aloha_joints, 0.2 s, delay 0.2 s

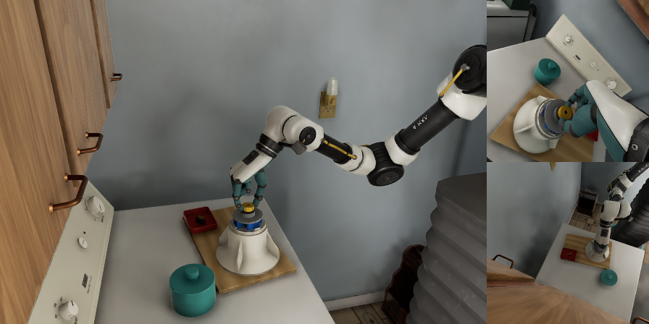R joints 12 31 113 33 -84 4, 480 -339 166, 0 0 -100, 99 16 0, 13, tips 14 27 124, 15 66 125, 7 44 65, -10 41 58, -21 40 53. Torso joints 459. Base. Camera 693 428 634, -23 -88 -40, -97 26 0
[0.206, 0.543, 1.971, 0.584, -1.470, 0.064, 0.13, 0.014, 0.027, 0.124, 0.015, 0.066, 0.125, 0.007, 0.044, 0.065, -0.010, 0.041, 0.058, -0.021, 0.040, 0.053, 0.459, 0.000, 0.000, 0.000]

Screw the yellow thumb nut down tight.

[0.301, 0.152, 1.878, -0.252, -1.663, 0.596, 0.00, 0.016, 0.039, 0.121, 0.017, 0.055, 0.122, 0.007, 0.045, 0.063, -0.010, 0.041, 0.057, -0.021, 0.041, 0.051, 0.459, 0.000, 0.000, 0.000]
